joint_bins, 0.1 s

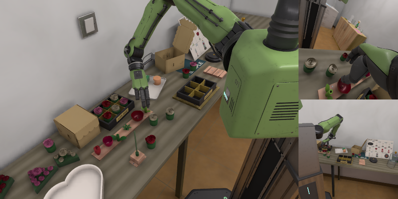R joints -53 123 100 53 44, 360 -296 117, -6 20 -98, -12 97 21, 50, tips 15 14 125, 24 79 125, 6 79 126, -10 40 66. Torso joints 686. Base. Camera 328 432 723, 1 -77 -63, -100 2 -4

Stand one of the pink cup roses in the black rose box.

129 128 128 129 129 133 128 128 128 128 128 128 128 128 128 128 128 128 133 128 128 128
